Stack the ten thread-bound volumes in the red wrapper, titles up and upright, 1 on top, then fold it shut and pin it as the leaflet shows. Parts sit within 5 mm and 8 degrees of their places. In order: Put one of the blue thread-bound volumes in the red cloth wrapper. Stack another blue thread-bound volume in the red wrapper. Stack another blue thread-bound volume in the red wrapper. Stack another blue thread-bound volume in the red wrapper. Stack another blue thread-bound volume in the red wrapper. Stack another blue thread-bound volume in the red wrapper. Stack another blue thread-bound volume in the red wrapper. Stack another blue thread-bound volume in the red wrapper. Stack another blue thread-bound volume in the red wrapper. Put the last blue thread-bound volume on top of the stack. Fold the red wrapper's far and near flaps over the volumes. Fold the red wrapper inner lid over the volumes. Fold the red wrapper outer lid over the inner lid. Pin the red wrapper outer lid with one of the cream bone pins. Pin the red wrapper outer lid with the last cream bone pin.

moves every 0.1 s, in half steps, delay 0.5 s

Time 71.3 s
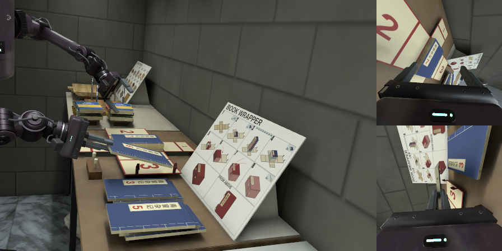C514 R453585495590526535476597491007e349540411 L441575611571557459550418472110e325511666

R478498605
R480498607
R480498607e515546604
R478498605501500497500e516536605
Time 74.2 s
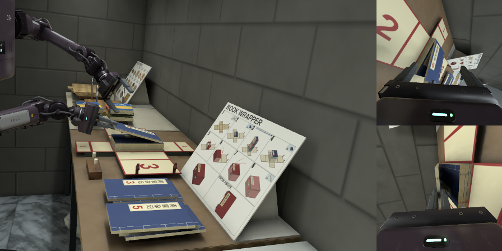C514 R440593577591526532476597490007e355582483 L441575611571557459550418472110e325511666

R499526498493500526500
R496528498489500531500
R491524496489500531500
R485518495494500518500
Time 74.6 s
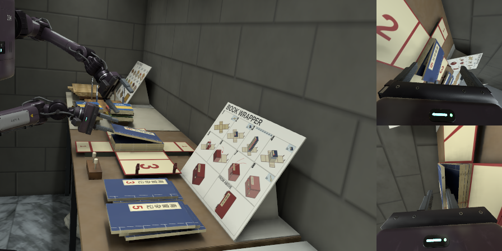C514 R440593577591526532476597490032e355582483 L441575611571557459550418472110e325511666

R480512491499500506500
R482506490
R487500494
R503500498
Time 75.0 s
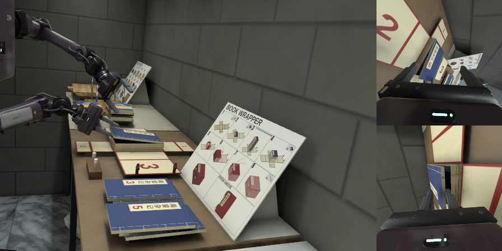C514 R440598577584545530458589484032e354582485 L441575611571557459550418472110e325511666

R519498500
R520498502
R513498502
hold
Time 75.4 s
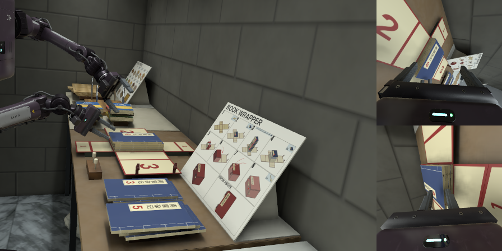C514 R436601576582550529453587483032e353582485 L441575611571557459550418472110e325511666

R500498500
hold
hold
hold
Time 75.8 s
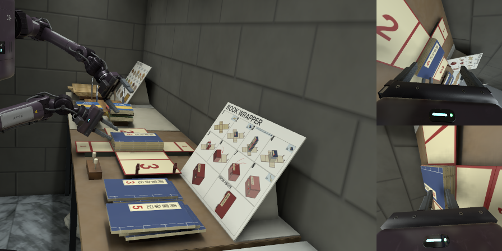C514 R440601576582550529453587483032e354582486 L441575611571557459550418472110e325511666

R487486480
R476472458
R474470436
R481472417
R496482403501500497500
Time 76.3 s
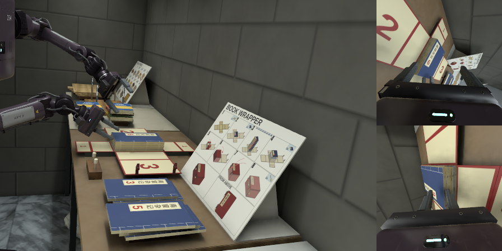C514 R440601576582550529453587483032e354581487 L441575611571557459550418472110e325511666

R513492396
R518498392
R519498394501502497500
R519498394
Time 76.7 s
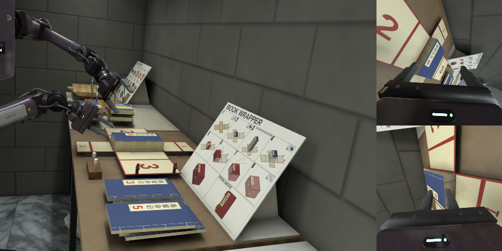C514 R436596566581550529453587483032e352582479 L441575611571557459550418472110e325511666

R519498394501500497500
R518498392
R518498392502500499500
R519498394503500498500
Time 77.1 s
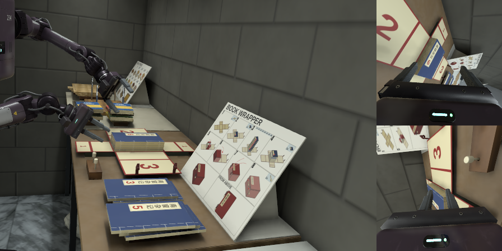C514 R438594543582549529454587483032e348580457 L441575611571557459550418472110e325511666

R519498394
R519498394501502497500
R519498394
R518500392e511398446
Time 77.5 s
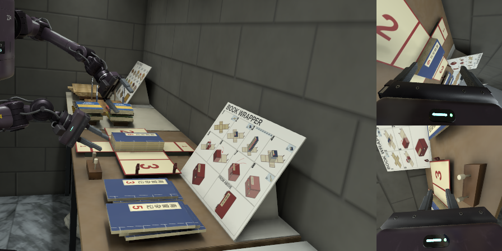C514 R442594519583547529455588484032e343569434 L441575611571557459550418472110e325511666

R518500392501500497500e515396455
R520498393e518402468
R519498394501502497500e524408478
R519498394
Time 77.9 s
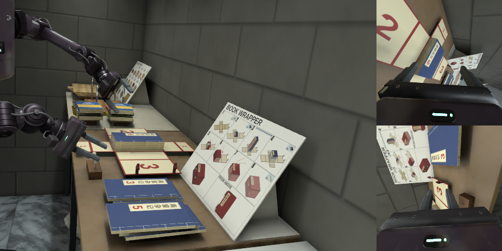C514 R447594495584546529457589485032e341550416 L441575611571557459550418472110e325511666

R517500395
R519498394501502497500
R519500394
R516502398
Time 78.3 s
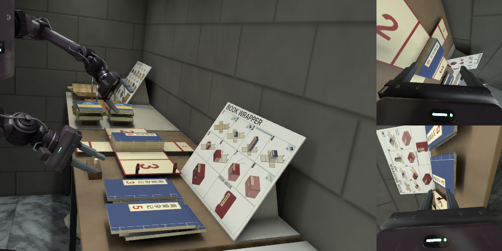C514 R451593471585544529458590486032e344527406 L441575610571557459550418472110e325511666

R515504403
R513502423
R508504448
R502502473
